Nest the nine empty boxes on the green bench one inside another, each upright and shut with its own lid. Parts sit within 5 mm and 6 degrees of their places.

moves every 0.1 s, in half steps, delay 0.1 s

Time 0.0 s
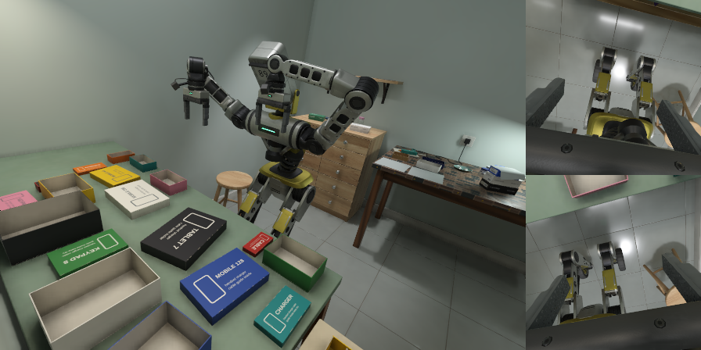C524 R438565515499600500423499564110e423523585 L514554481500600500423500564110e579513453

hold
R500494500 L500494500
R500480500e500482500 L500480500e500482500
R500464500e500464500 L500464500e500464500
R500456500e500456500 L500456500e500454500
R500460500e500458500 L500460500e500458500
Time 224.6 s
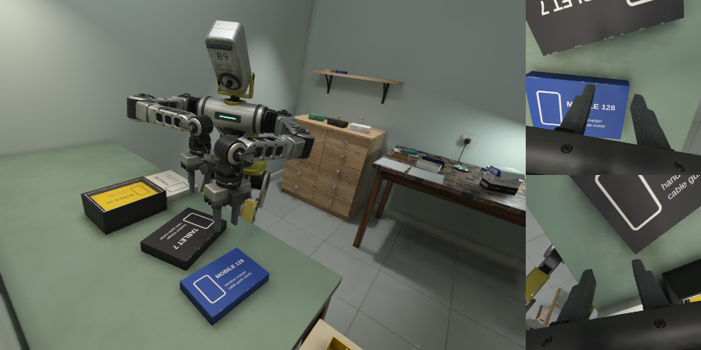C524 R463603440499600500426499432044e400549476 L494603393500600499574500567044e541555447

B500500563
B500500568
L502500502 B500500573
L502500502500498500500 B500500577
R502500500 B500500580
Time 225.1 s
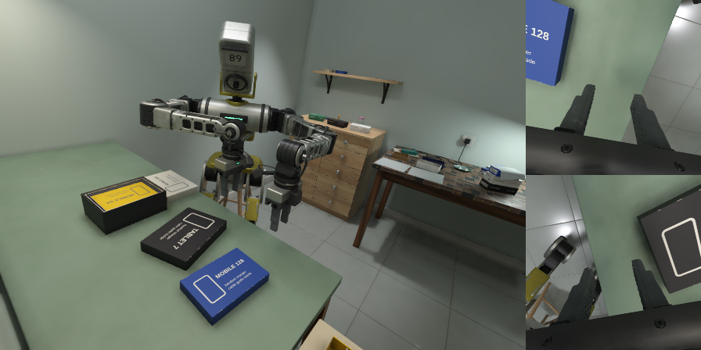C524 R491603440499600500446499416044e421549458 L533603402500600500554500584044e565555467

B500500582
L500500500 B500500584
B500500584
B500500584
B500500583
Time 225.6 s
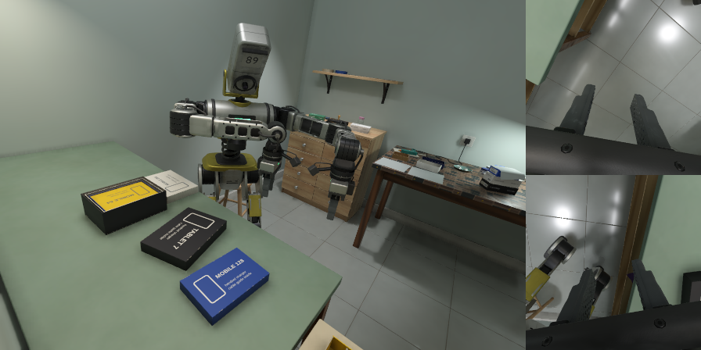C524 R523603449499600499475499403044e451549445 L575603426500600500525500597044e585555497

B500500580
B500500577
B500500574
B500500570
B500500564
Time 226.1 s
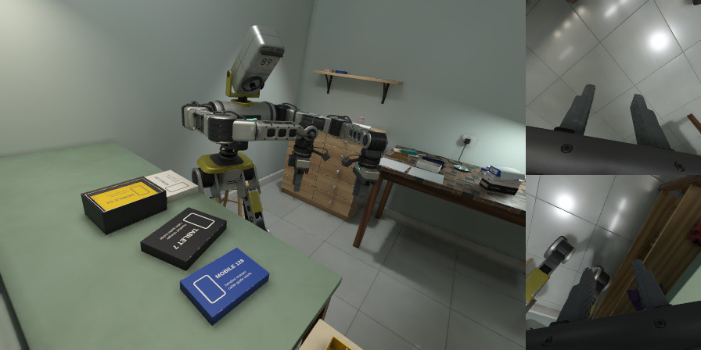C524 R548603466499600499503499400044e481549442 L605603458500600500496500600044e594555529

B500500558
L498500498 B500500551
B500500544
R498500498 L500500498 B500500537
B500500530
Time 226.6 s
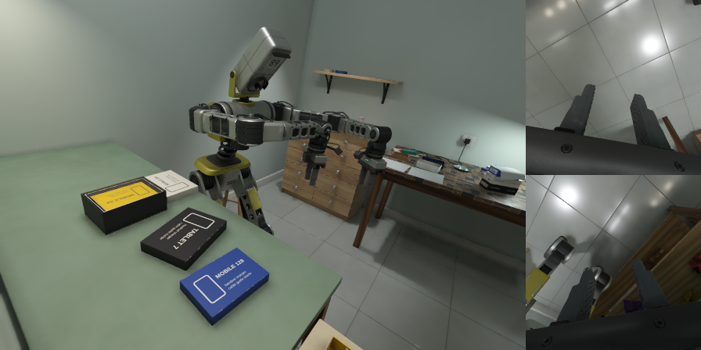C524 R562603480500600499522499402044e500549444 L619603483501600500478500598044e595555551

L500500498 B500500522
L500500498500502500500 B500500513
R500500498 L498500498
B505500500
B513500499
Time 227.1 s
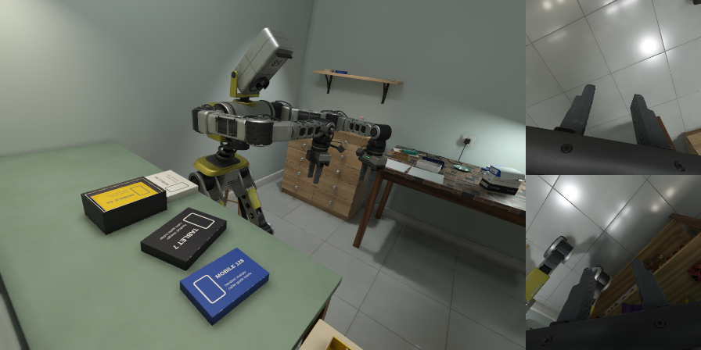C524 R565603483500600499526499403044e504549444 L621603488501600500475500597044e595556555

B522500500
B530500500
L502500500 B537500500
B544500500
B551500500
